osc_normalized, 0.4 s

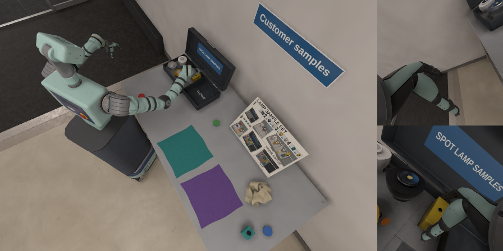R 667 -357 58, 13 14 -98, 90 -44 6, 81, tips 13 -11 103, 18 89 104, 3 89 106. L 481 236 180, 0 1 -100, -100 0 0, 81, tips 13 11 103, 18 -89 104, 3 -89 105. Base. Camera -216 -811 1207, 37 23 -90, 49 -87 -2

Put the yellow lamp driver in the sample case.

[-0.001, 0.000, 0.038, 0.000, 0.000, 0.000, -1.00, 0.000, 0.000, 0.000, 0.000, 0.000, 0.000, 0.000, 0.000, 0.000, 0.000, 0.000, 0.000, 0.000, 0.000, 0.000, -1.00, 0.000, 0.000, 0.000, 0.000, 0.000, 0.000, 0.000, 0.000, 0.000, 0.000, 0.000, 0.000]
